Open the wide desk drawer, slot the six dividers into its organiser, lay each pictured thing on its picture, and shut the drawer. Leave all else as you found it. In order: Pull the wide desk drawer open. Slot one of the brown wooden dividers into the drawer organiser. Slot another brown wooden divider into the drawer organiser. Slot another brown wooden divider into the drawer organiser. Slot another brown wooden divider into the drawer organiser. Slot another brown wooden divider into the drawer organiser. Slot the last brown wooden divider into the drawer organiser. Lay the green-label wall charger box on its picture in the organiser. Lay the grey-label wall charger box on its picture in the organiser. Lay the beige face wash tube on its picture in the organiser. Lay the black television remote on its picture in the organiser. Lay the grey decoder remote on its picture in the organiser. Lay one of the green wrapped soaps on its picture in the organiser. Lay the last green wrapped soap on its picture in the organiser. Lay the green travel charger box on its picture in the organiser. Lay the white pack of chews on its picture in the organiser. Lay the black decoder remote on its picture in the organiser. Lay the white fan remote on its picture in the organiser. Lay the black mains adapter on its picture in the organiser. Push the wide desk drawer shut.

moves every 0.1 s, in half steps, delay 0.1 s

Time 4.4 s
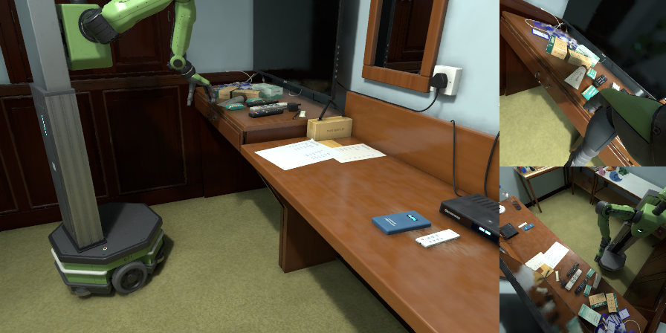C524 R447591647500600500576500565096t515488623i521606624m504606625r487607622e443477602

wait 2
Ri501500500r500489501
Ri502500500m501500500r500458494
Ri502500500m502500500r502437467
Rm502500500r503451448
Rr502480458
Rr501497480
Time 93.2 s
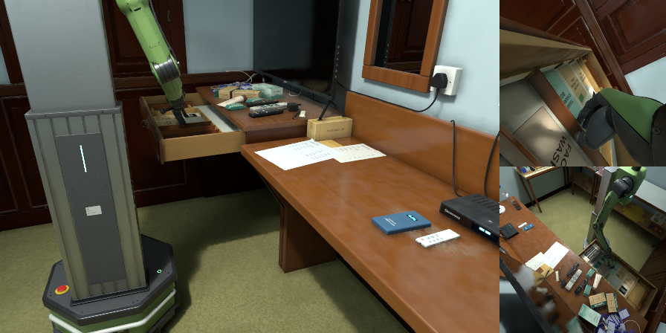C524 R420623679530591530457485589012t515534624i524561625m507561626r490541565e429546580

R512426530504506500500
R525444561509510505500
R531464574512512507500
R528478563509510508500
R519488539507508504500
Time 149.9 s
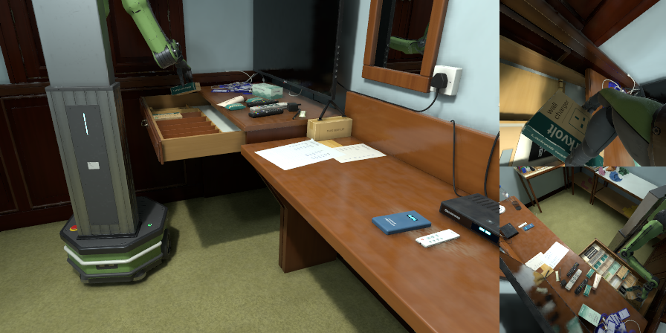C524 R411593758527593475521519596086t515497625i524599626m506597625r489543556e405544675

R423530492513452501500
R422526491514452499500
R423518490517454498500
R427512490518458497500
R441508491516466496500
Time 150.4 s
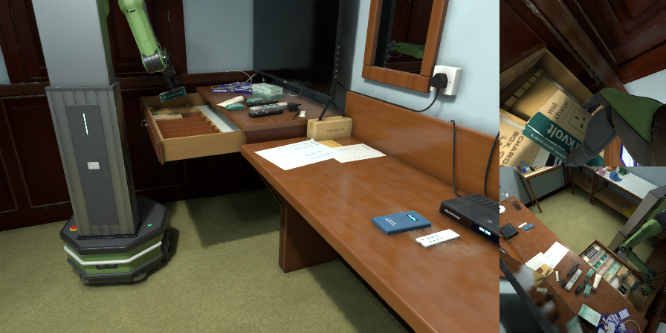C524 R392599757534594501479507597086t515497625i524599626m506597625r489543556e395549663

R456504493514476496500
R475502495
R489500498503496499500
hold
hold
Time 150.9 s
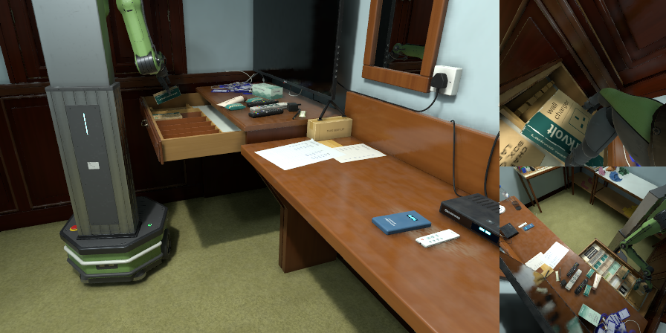C524 R385600756535593513464500593086t515497625i524599626m506597625r489543556e389550656

hold
hold
R520506509500506500500
R540514519502512501500
R548516521502514501500
R543512518502512501500
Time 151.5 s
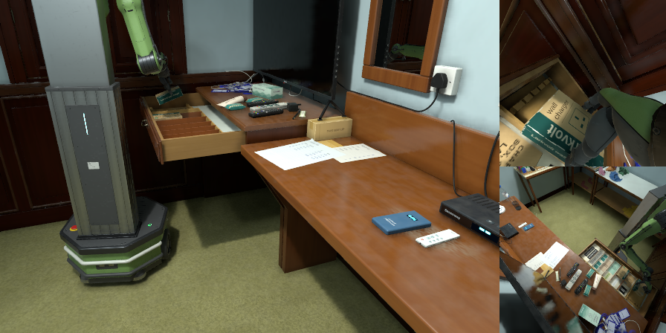C524 R389601758535593512468500595086t515497625i524599626m506597625r489543556e392549658

R525504512
hold
hold
hold
B496500502
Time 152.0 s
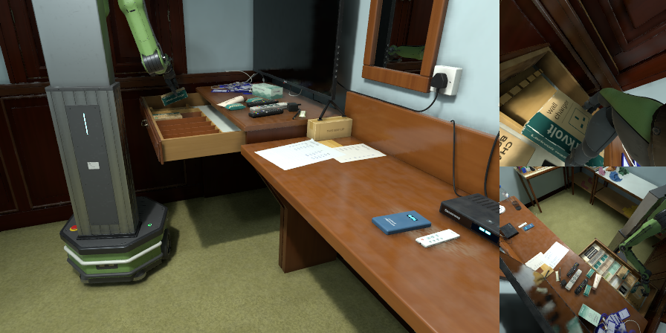C524 R394603761535593511473499596086t515497625i524599626m506597625r489543556e395549661

B484500508
R499500497 B468500516
B454499523
Rt499519501i499494501 B447499527
B448499526
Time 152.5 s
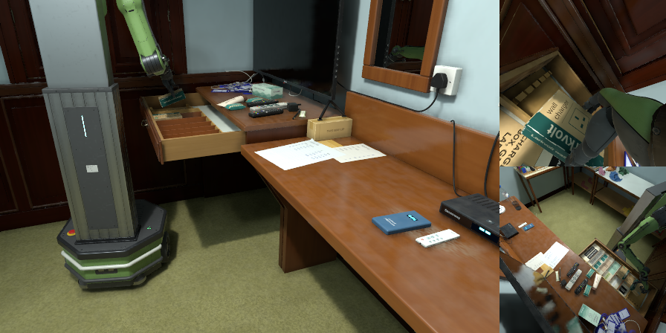C524 R391603752535593512470499595086t515497625i524599626m506597625r489543556e395549652

B458499520
R499502506 B473499514
R499502506
hold
hold
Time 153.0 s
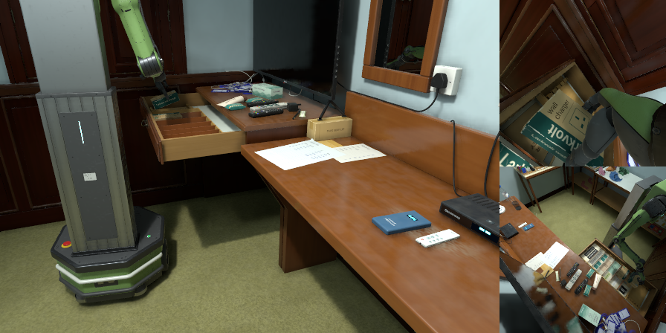C524 R386602737534593515463498593086t515497625i524599626m506597625r489543556e397549638

hold
hold
hold
hold
hold
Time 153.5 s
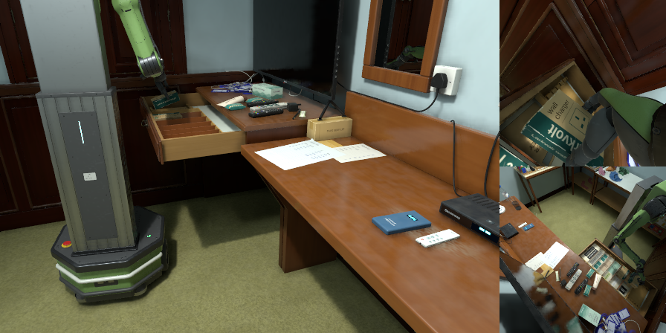C524 R387603737534593515464499593086t515497625i524599626m506597625r489543556e397549638

R498518499500498500500
R498530496
R498524496502498501500
R497508501
hold
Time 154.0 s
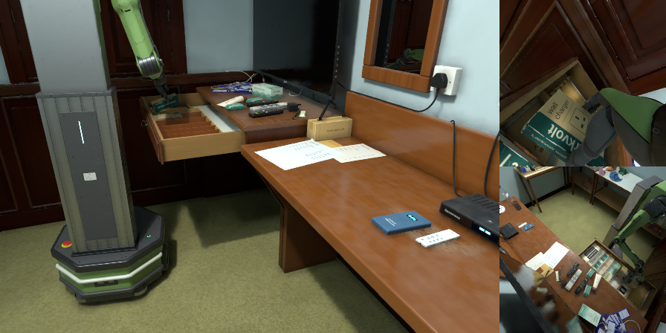C524 R386607737534593515463498593086t515497625i524599626m506597625r489543556e396549638

hold
hold
R498512499
R500524500499500502500t501518501m500486500
R500530500
